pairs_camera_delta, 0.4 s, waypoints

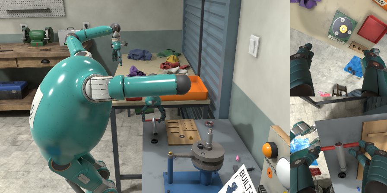R 46 129 1462, 2 93 37, 100 0 -5, 82, tips 0 -54 146, 12 56 146, -12 34 146. L -197 -252 1855, 3 92 38, 39 34 -86, 126, tips 0 75 145, 12 -74 147, -12 -74 147. Base. Camera 726, -2 -92 -38

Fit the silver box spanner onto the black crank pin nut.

R: position x=+7 y=-66 z=-140 rotation rx=-3.3 ry=+0.4 rz=+0.3 grip=-15 thumb thumb_x=+0 thumb_y=+16 thumb_z=+0 index index_x=+0 index_y=-22 index_z=+0 middle middle_x=+0 middle_y=+0 middle_z=+0 | L: position x=+0 y=+0 z=+0 | base forward=+0 left=+0 turn_left=+0.0
